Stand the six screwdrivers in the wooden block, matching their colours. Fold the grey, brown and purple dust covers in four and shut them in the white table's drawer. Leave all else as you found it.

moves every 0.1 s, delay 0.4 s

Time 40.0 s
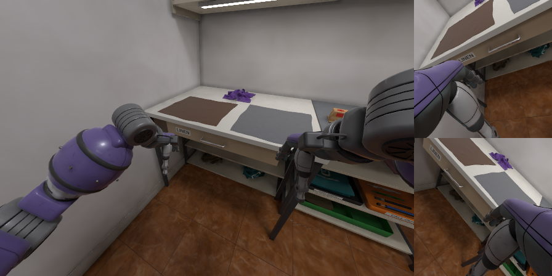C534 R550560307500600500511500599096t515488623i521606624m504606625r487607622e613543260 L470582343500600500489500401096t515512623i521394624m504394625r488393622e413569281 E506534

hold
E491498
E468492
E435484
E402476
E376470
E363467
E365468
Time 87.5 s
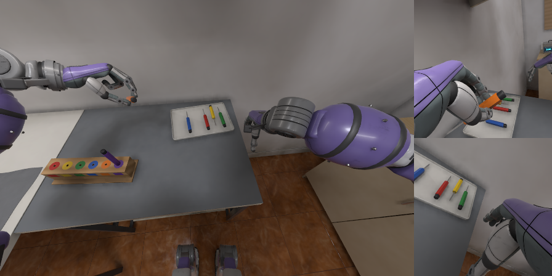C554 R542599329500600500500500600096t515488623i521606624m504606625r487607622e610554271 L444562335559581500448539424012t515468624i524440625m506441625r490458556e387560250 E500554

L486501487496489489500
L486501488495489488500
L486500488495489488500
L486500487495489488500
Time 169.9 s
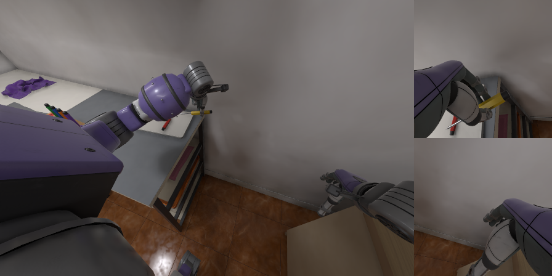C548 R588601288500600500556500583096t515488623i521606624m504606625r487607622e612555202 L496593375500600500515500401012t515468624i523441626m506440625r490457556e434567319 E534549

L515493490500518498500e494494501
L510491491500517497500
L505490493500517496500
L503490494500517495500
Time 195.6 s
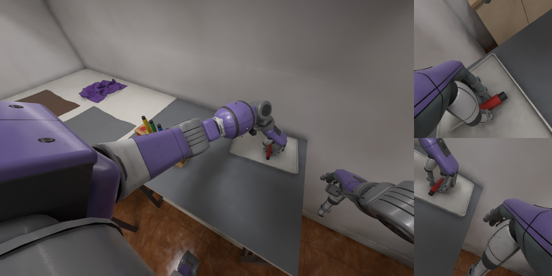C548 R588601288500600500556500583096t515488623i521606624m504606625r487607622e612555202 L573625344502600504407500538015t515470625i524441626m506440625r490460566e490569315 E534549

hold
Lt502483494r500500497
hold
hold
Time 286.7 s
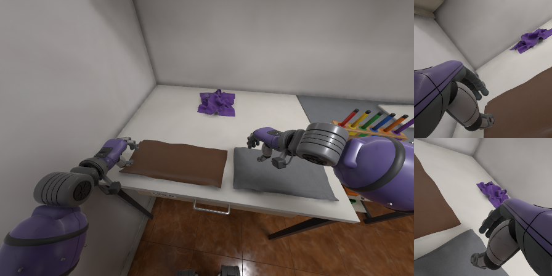C548 R545598324496599510466490593040t515520624i521574625m504574625r488575622e618557254 L433604325502590543496543410035t515478624i524428625m506428625r490460566e423598214 E500549

B495497499
B486493496
B475488493
B466484490
B458481488
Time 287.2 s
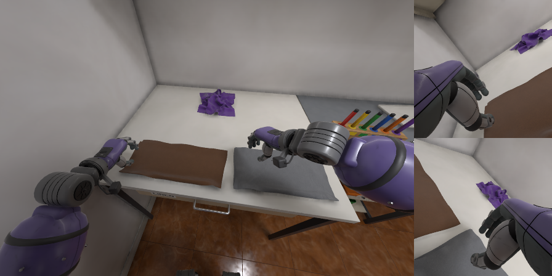C549 R545598324496599510466490593040t515520624i521574625m504574625r488575622e618557253 L433604325502590543496543410035t515478624i524428625m506428625r490460566e423598213 E500549

B451478487
B446475485
B443474484
B440472483
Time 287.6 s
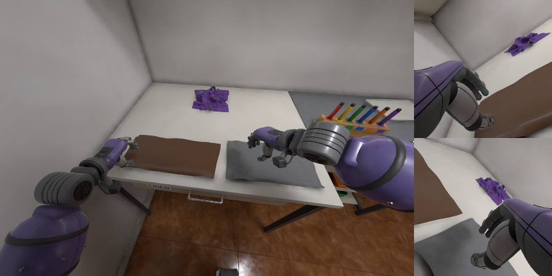C548 R545598324496599510466490593040t515520624i521574625m504574625r488575622e618557254 L433604325502590543496543410035t515478624i524428625m506428625r490460566e423598213 E500549

B441473484
B442473484
B444474484
B449477486
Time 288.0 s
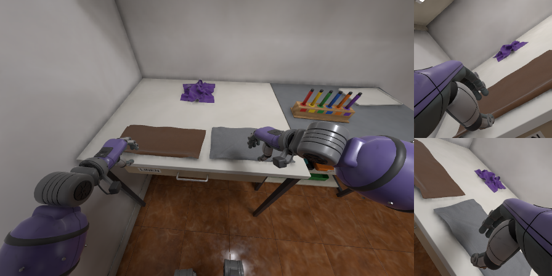C548 R545598324496599510466490593040t515520624i521574625m504574625r488575622e618557254 L433604325502590543496543410035t515478624i524428625m506428625r490460566e423598214 E500549

B456480488
B464484490
B474488492
B483492495
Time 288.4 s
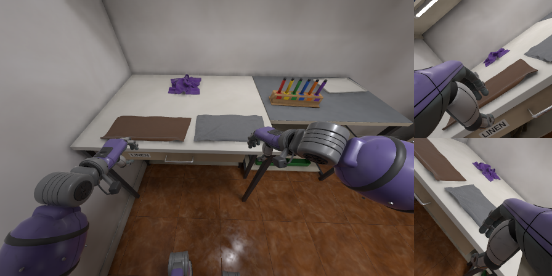C548 R545597324496599510466489593040t515520624i521574625m504574625r488575622e618557254 L433604325502590544496544410035t515478624i524428625m506428625r490460566e422598214 E500549

B492496498
hold
hold
hold
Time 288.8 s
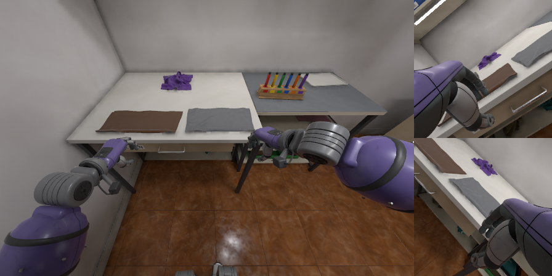C548 R545597324496599510466489593040t515520624i521574625m504574625r488575622e618557254 L433604325502590544496544410035t515478624i524428625m506428625r490460566e423598214 E500549

hold
hold
hold
hold
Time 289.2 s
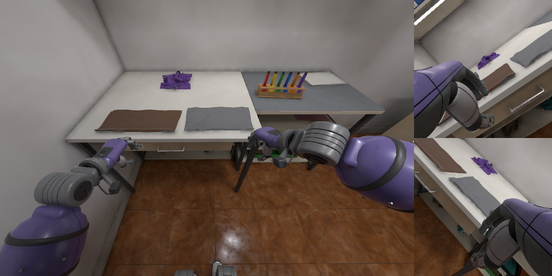C548 R545598324496599510466490593040t515520624i521574625m504574625r488575622e618557253 L433604325502590543496543410035t515478624i524428625m506428625r490460566e423598213 E500549

L505509501504500500500t500499500
L510518502509499500500t501493499i500504499m500503499
L515526504513498500500t500498500i500502500m500502500
L517531505516498499500t501494499i500503499m500503499
L519535504517499499500t501486497i499507499m500507498r500500497
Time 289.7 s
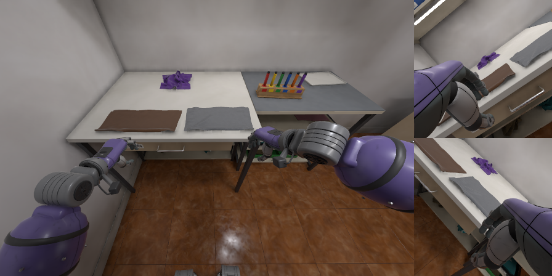C548 R545598324496599510466490593040t515520624i521574625m504574625r488575622e618557254 L433604325502590544496544410035t515478624i524428625m506428625r490460566e424598212 E500549

L519535504517499500500t500499500i500501500m500501500r500499500
L519533506517498500500t499506501i500498501r500500501
L518532508516498499500t499510502
L516529514514499500500m500498501
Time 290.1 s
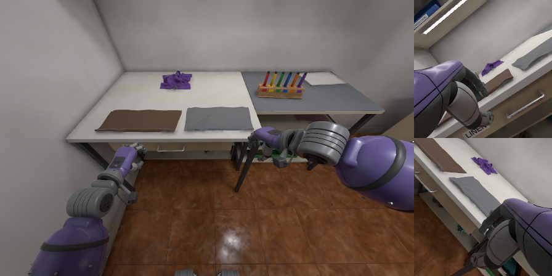C548 R545598324496599510466490593040t515520624i521574625m504574625r488575622e618557254 L440616328502579561498561421026t515472623i524431625m506431624r490460566e437600205 E500549

L512526521512500500500
L509522527510500500500
L506520531508500500500
L506517529506500500500
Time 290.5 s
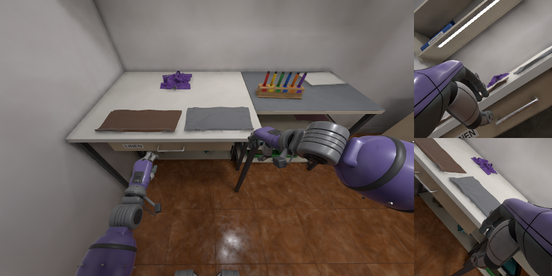C548 R545598324496599510466490593040t515520624i521574625m504574625r488575622e618557254 L448630332500562579500579438028t515475624i523431625m506431625r490460566e444603209 E500549

L504514523504500500500
L503511517503500500500
L502508512502500500500
L501504507
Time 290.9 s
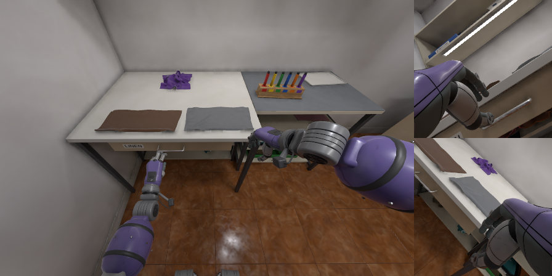C548 R545598324496599510466490593040t515520624i521574625m504574625r488575622e618557254 L452639344500549587500587451030t515476624i523431625m506431625r490460566e446605226 E500549

L501501502
hold
hold
hold
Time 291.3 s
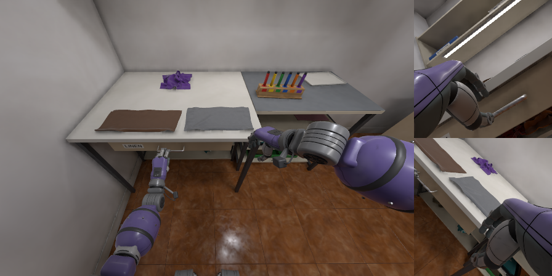C548 R545598324496599510466490593040t515520624i521574625m504574625r488575622e618557254 L453643351500545589500589455030t515476624i523431625m506431625r490460566e447605235 E500549

L500501502
L500502504
L500503505
L500503505
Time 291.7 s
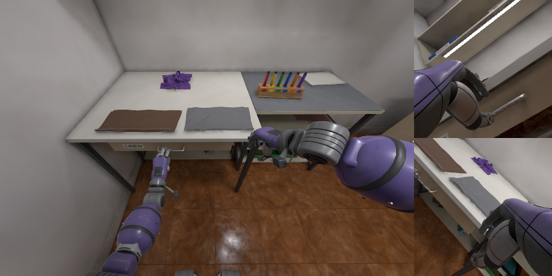C548 R545598324496599510466490593040t515520624i521574625m504574625r488575622e618557254 L453643351500546589500589454030t515476624i523431625m506431625r490460566e447605235 E500549

L500503505
L500502505
L500503505
L500503505
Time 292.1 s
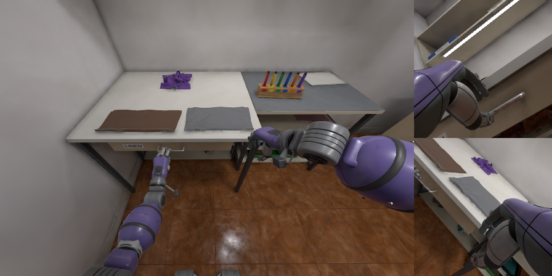C548 R545598324496599510466490593040t515520624i521574625m504574625r488575622e618557254 L453644353500545589500589455030t515476624i523431625m506431625r490460566e447605238 E500549

L499502506
L499502506
L500503505500499500500
L500503505
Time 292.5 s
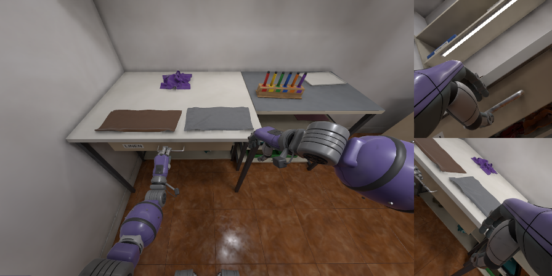C548 R545598324496599510466490593040t515520624i521574625m504574625r488575622e618557254 L453645355500545589500589455030t515476624i523431625m506431625r490460566e448604241 E500549

L500503505
L499503505
L500502505
L500502505
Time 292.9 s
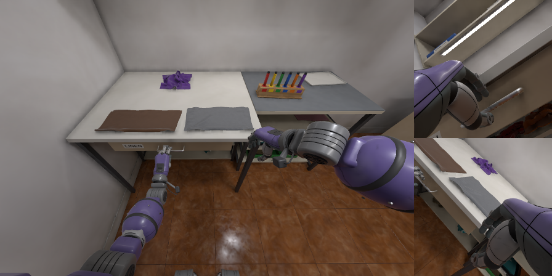C548 R545598324496599510466490593040t515520624i521574625m504574625r488575622e618557254 L453647358499545589500589455030t515476624i523431625m506431625r490460566e448603245 E500549

L500502505
L500503504
L500501503
L500500501
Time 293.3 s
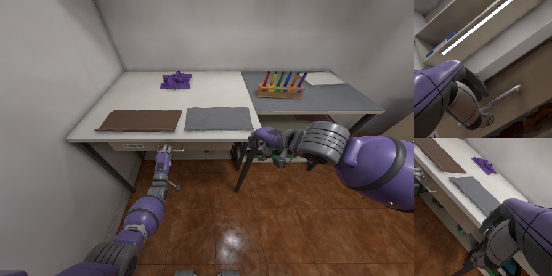C548 R545598324496599510466490593040t515520624i521574625m504574625r488575622e618557254 L453648360499545589500589455030t515476624i523431625m506431625r490460566e449602249 E500549

hold
hold
hold
hold
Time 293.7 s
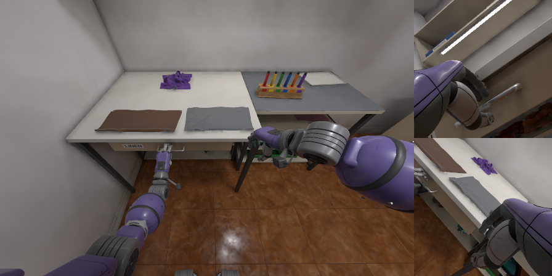C548 R545598324496599510466490593040t515520624i521574625m504574625r488575622e618557254 L453648361499545589500589455030t515476624i523431625m506431625r490460566e449602251 E500549

Lt500495500i500504500m500505500
Li500505500
Lt500495500i500505500m500505500
Lt500496500i500505500m500505500
Lt500497500i500505500m500505500
Lt500497500i500505500m500505500
Lt500496500i500505500m500505500
Lt500496500i500505500m500505500
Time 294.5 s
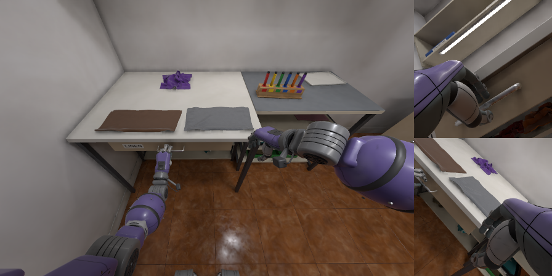C548 R545598324496599510466490593040t515520624i521574625m504574625r488575622e618557254 L453648361499545589500589455020t515471624i523436625m506436625r490460566e449602251 E500549

Lt500496500i500506500m500505500
Lt500501500i500506500m500506500
Lt501487496i499506498m499506497r500500499
Lt504470487i497514493m499513492r500500497
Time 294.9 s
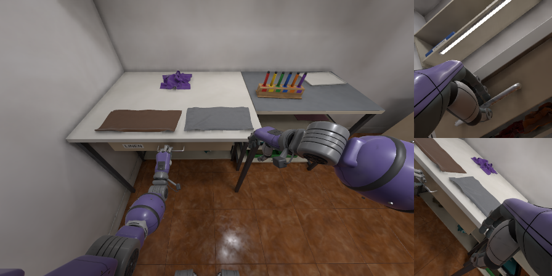C548 R545598324496599510466490593040t515520624i521574625m504574625r488575622e618557254 L453648361499545589500589455010t515467624i524442626m506442626r490460566e449602251 E500549

Lt506456474i495520488m498519486
Li495521488m498521486r500500497
Lt506457475i494522489m497522487r500500497
Lt506459476i495523489
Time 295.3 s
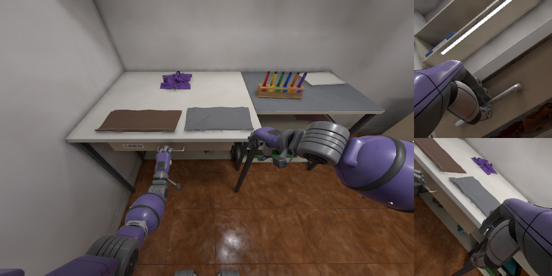C548 R545598324496599510466490593040t515520624i521574625m504574625r488575622e618557254 L453648361499545589500589455005t515466624i524445626m506445626r490460565e449602251 E500549

Lr500500497
Lt507458475r500499497
hold
hold
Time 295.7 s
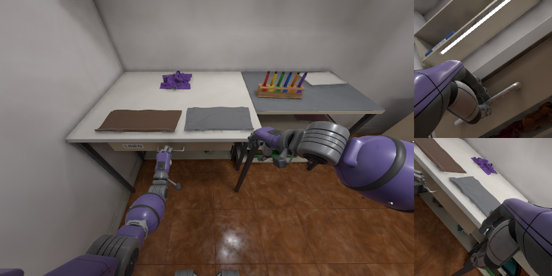C548 R545598324496599510466490593040t515520624i521574625m504574625r488575622e618557254 L453648361499546589500589454003t515463624i524445625m507445625r490460561e449602251 E500549

Lm497522486r500499498
L500499497
L500499494
L500500492r500499499
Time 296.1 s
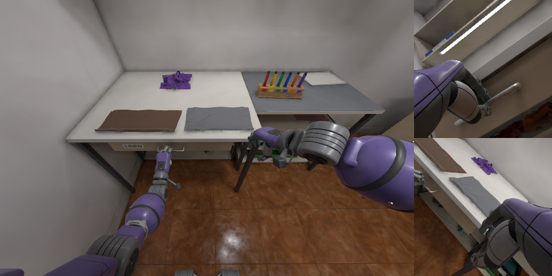C548 R545598324496599510466490593040t515520624i521574625m504574625r488575622e618557254 L453648361499545589500589455003t515463624i523445625m507445625r490459558e449602251 E500549

L500500490
L500500489
L500500488t506460476i495525487m497524484
L500502491t505469481i496520490m498521487
L500501495i495520490
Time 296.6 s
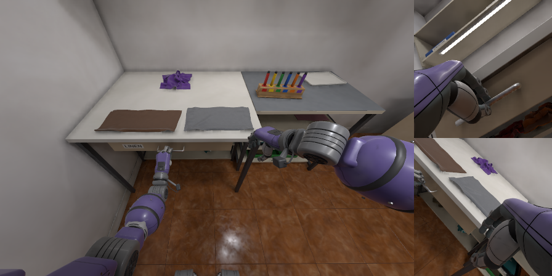C549 R545598324496599510466490593040t515520624i521574625m504574625r488575622e618557253 L453648360499545589500589455003t515463624i523444626m507444626r490458556e449602249 E500549

L500501495t505472482m498517490
Lt505471481i494520489m499516490
Lt505472481i493520489
Lt505473482i493521489m499508496
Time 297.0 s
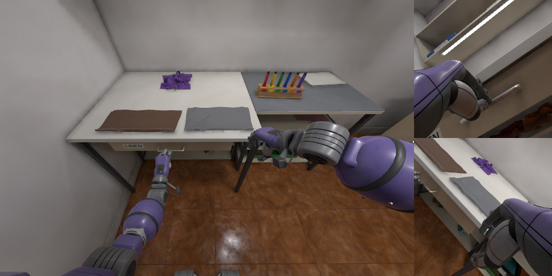C548 R545598324496599510466490593040t515520624i521574625m504574625r488575622e618557254 L453648356499545589500589455000t516451619i524449624m506451623r490457556e448603245 E500549

Lt505474483i494520490m499506497
L500498500498500500500t502487492i497511495m499498501r500501502
L500497501495500500500t500510501i501495500m500483506r500501505
L500496501493500500500t499525505i501485502m499477508r500500507
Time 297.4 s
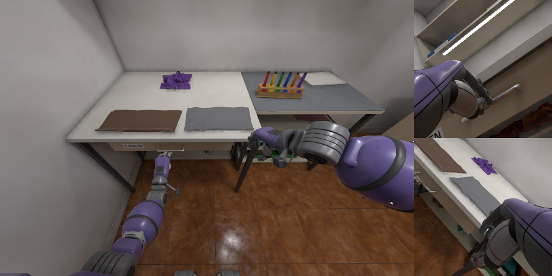C548 R545598324496599510466490593040t515520624i521574625m504574625r488575622e618557254 L453648355499545589500589455000t515447618i524450624m505461617r490457556e448604244 E500549

L500494501492500500500t498528506i501483503m500478507r500500507
L500494501492500500500m500484504r500501505
L500494501492500500500t499508501i499496500m501493501r500502503
L500494501492500500500
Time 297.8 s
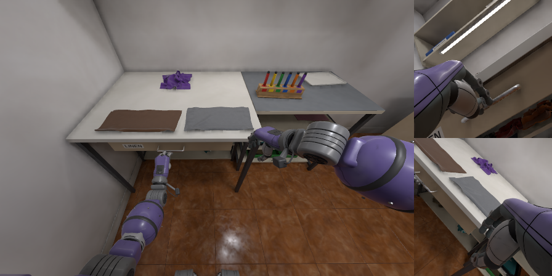C548 R545598324496599510466490593040t515520624i521574625m504574625r488575622e618557254 L453648356499550587500587450000t516447617i525448624m504455620r490458559e448604241 E500549

L500494501492500499500m501499500
L500495501492500499500t501500501m501500500
L500496501494500500500
L501497500496500500500t501499501i499501499
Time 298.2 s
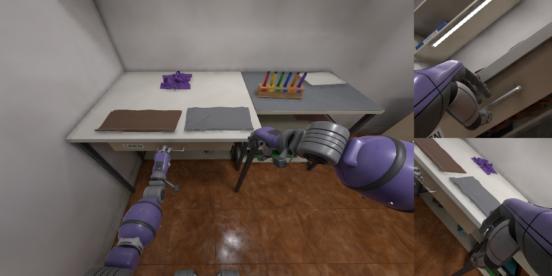C548 R545598324496599510466490593040t515520624i521574625m504574625r488575622e618557254 L453645356499560580500580440024t513473623i525434627m505434626r490460566e448605236 E500549

L501498500497500500500
L500499500
hold
hold
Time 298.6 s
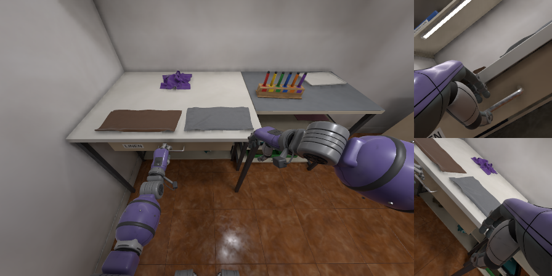C548 R545598324496599510466490593040t515520624i521574625m504574625r488575622e618557254 L453644356500568573501573432024t514473624i525434626m506434626r490460566e449605234 E500549

L500500501
L500501502
L500503504
L500504504
L500504504
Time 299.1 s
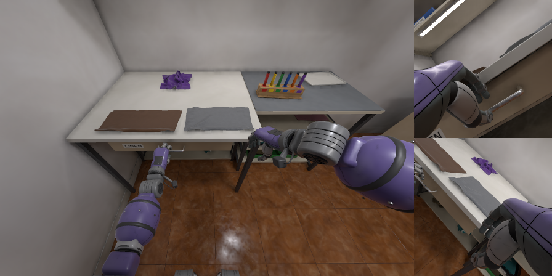C548 R545598324496599510466490593040t515520624i521574625m504574625r488575622e618557254 L453643356500570572501572430023t515472624i524435625m506434626r490460566e450605234 E500549

L500503504500501500500
L500504504
L500504504
L500504504
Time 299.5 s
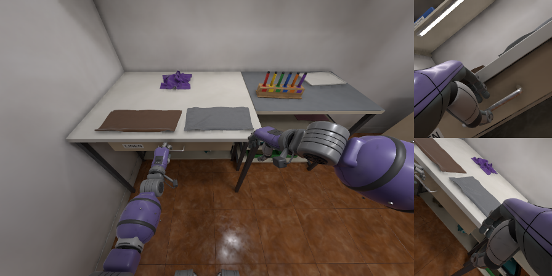C548 R545598324496599510466490593040t515520624i521574625m504574625r488575622e618557254 L453645357500570572501572430023t515472624i524435625m506434626r490460566e449605236 E500549

L500503504
L499504504
L499504504
L500504504
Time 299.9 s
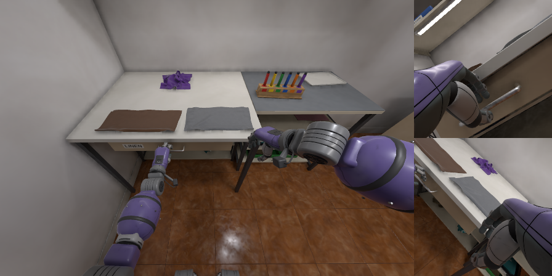C548 R545598324496599510466490593040t515520624i521574625m504574625r488575622e618557254 L453646359500570572500572430023t515472624i524435625m506434626r490460566e448605239 E500549

L500504505
L500504504
L500503503
Lm501500499
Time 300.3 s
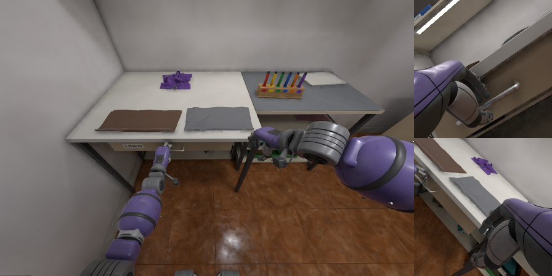C548 R545598324496599510466490593040t515520624i521574625m504574625r488575622e618557254 L453648361500570572500572430023t515472624i524435625m506434626r490460566e448604242 E500549

hold
Lm501498500
hold
Lm500498501
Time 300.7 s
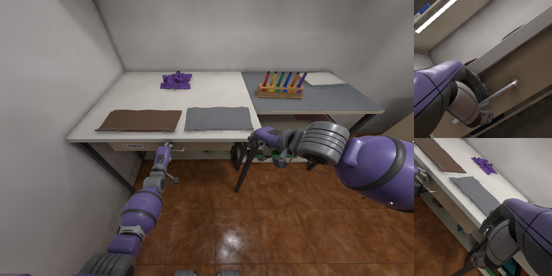C548 R545598324496599510466490593040t515520624i521574625m504574625r488575622e618557254 L453650362500569572500572431022t515472624i524435625m506435626r490460566e448604244 E500549

Lt500495500i500505500m500504500
hold
Lt500495500i500505500m500505500
Lt500495500i500505500m500504500
Lt500496500i500505500m500504500
Lt500495500i500505500m500505500
Lt500495500i500506500m500505500
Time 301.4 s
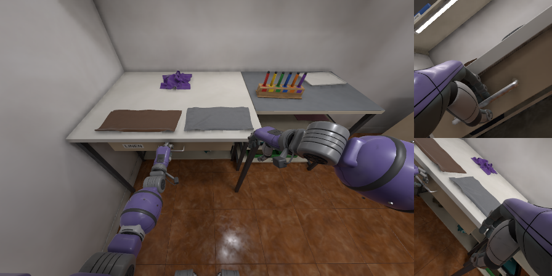C548 R545598324496599510466490593040t515520624i521574625m504574625r488575622e618557254 L453649362500569572500572431014t515468624i524439625m506439625r490460566e448604244 E500549

Lt500495500i500506500m500505500
Lt500499500i500502500m500501500
Lt502481492i497510495m499508495r500500499
Lt505465481i495518490m498515490r500500497
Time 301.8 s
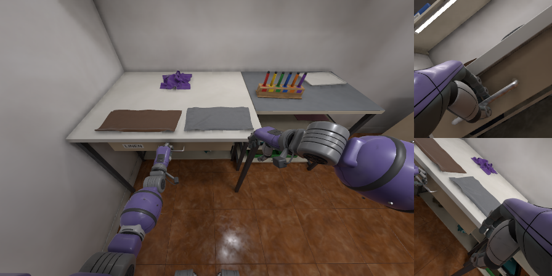C548 R545598324496599510466490593040t515520624i521574625m504574625r488575622e618557254 L453649362500570572500572430004t515463625i524445626m506444625r490460566e448604244 E500549

Lt507457472i494523487m498520487
Lt507461475m498518489r500500497
Lt506463476r500500497
Li495523488
